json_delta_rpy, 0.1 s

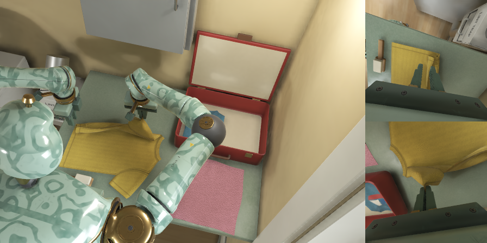R 554 -108 111, 14 1 -99, -12 99 -1, 3. L 458 122 112, -1 0 -100, 99 12 -1, 18. Base. Camera -136 -354 1114, 57 8 -81, 25 -96 8

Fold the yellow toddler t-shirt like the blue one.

{"right": {"position": {"x": 6.5, "y": 0.5, "z": 1.4}, "rotation": {"roll": 0.1, "pitch": -1.2, "yaw": 0.1}, "grip": 0.02}}
